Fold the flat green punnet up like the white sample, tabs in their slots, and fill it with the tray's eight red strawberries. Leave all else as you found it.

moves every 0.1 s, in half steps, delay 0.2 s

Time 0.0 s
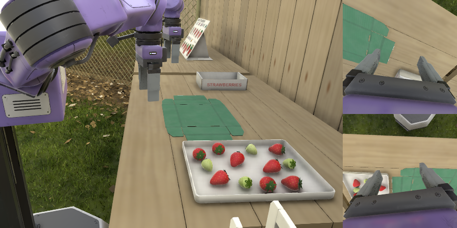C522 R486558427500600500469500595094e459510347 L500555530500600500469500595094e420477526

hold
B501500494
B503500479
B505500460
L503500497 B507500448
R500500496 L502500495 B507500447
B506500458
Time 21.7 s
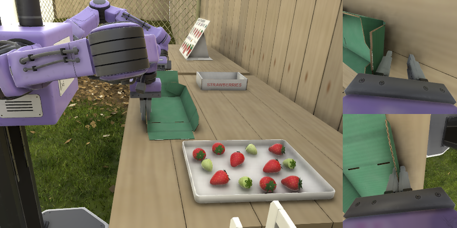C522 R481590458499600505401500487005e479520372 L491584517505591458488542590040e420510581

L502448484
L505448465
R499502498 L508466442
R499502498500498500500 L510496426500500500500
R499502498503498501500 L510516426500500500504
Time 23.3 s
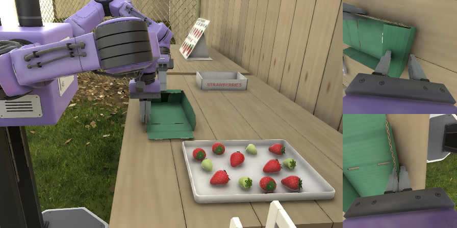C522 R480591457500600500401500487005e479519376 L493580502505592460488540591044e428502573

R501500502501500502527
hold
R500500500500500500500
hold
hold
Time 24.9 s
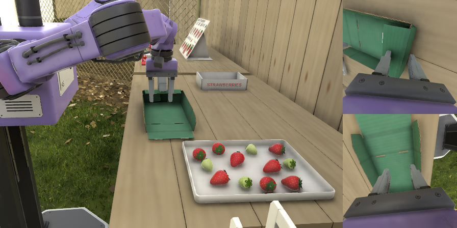C522 R498574460499600500401499487050e479514380 L493580501505592460488540591044e428503573

R581570511e520552531
R546600506e519562518
R519598503
R501570502
R496534500501500497460
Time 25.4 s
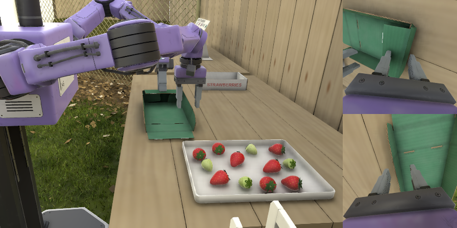C522 R516584463499600500401499487050e483524387 L493580501505592460488540591044e428503573

R494512501502500499460
R494504501500500500468
hold
hold
hold
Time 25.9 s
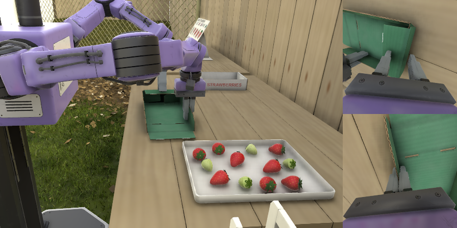C522 R516590463500600500401500487005e483525386 L493580502505592460488540591044e428503573

hold
hold
L502508495503500501496
L502512488507500501492
L502518490519500503500
L502524499530500505494
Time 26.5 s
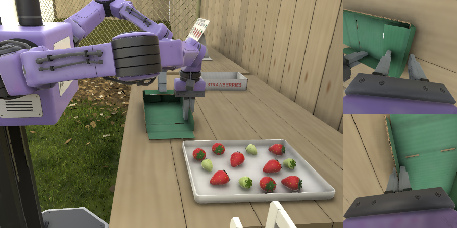C522 R516590463500600500401500487005e483525386 L493581501505592461488539591036e429502572

L500528504542500506500
L500528504546500506505e544452418
L498526512549500508500e540456416
L497524523548500506500e534464421
L498526525539500505500
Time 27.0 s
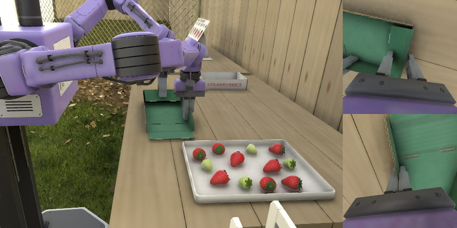C522 R516590463500600500401500487005e483525386 L493585501501599487487514598036e437493559

L499528518527500502500
L499524509514500503500
L500514504507500501464
L499506503503500501500
L500502504
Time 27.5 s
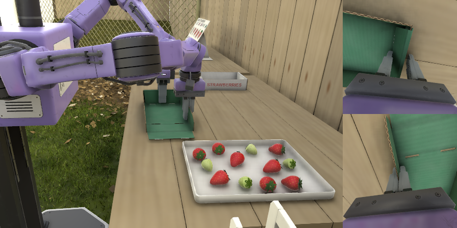C522 R515590463500600500401500487005e483525386 L492589503499600505487495599029e441490550

hold
hold
hold
R500502500499500498506 L503508501503500501497
R500502500499500498521 L502514499
L502520499
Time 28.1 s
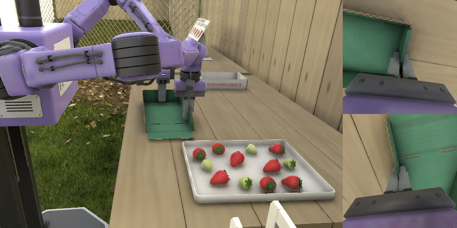C522 R515590463499600500401499487005e483526386 L492589504499600504487496599010e440490550

R503494501 L502524499501500502506
R504460500
R506420499501502502500 L500522500501500502506
R510404493503522503500e488452492
R513416486504544505500 L500514500
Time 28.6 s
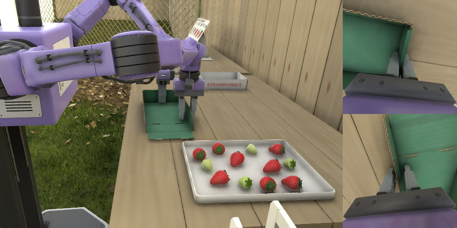C522 R515587463500600500401500487026e483522386 L492590504499600504487496599012e441490550

R520446474506576508500
R528472469507598510500e486470478
R535490464507614512500e486476473
R536498461509620511500e487482469
R536498463509622511500e486482467 L500510500
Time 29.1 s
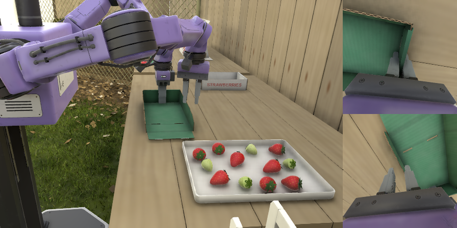C522 R519574459497600504404495529026e480515383 L492591504499600504487496599011e442491550

R536500461510622513500
R536500463510622513500
R536500463509616511500
R526500474506584508500e488484481
Re495496487
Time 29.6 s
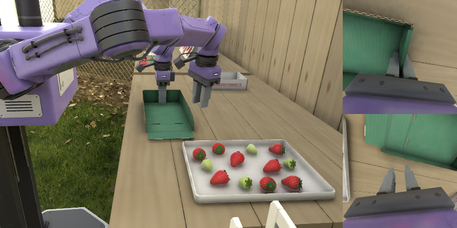C522 R525574451496599514460485590026e477510377 L492591504499600504487496599011e442490550

hold
R504502498
hold
hold
hold
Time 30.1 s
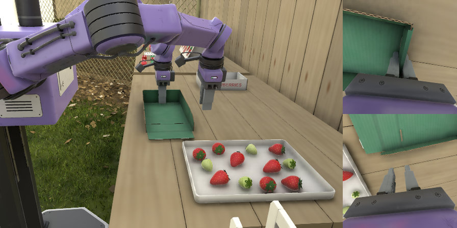C522 R528574449498598517487483598026e476510375 L492591504499600504487496599011e442490550

hold
R504502500
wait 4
R500530500500500500474 L500506500503500501490
R500556500 L500504500
R499580498 L500502500
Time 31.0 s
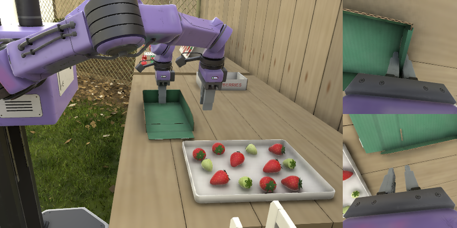C522 R528574449498598517487483598025e476510375 L492591504499600504487496599011e442490550

R495582493500502500500
R472560479e495518467
R446534464e481506445
R427512466
R418502481
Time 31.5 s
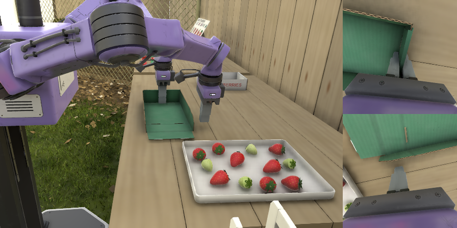C522 R526588447498599517488483598000e477514372 L492591504499600503487496599011e441490550

R420500506
R427500529
R440500549e504488520
R455500567
R479500578
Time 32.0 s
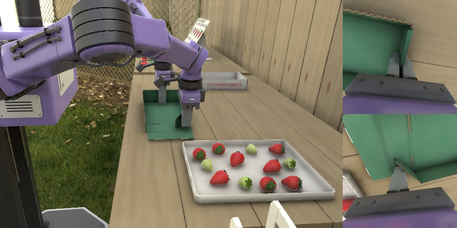C522 R511588446498598517488483598000e473511367 L492591504499600504487496599010e441491550

R503500584
R527502573
R535500557
R500492537e509504527
R453480522
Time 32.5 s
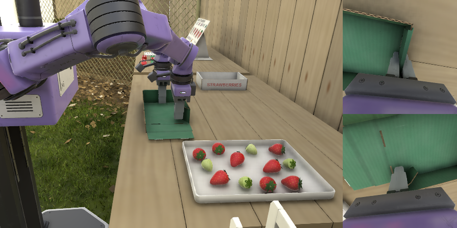C522 R509588461498599517488483598000e477510380 L492591504499600504487496599010e441491550

R424448504
R415418484
R411422455e451452432
R403444426e446468408
R398472404
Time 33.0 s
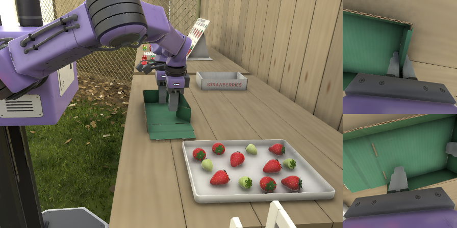C522 R500580464498598517488483598000e473503376 L492591504499600503487496599010e441490550

R397488396
R401510401
R413532413e448528407
R437566440
R470588465
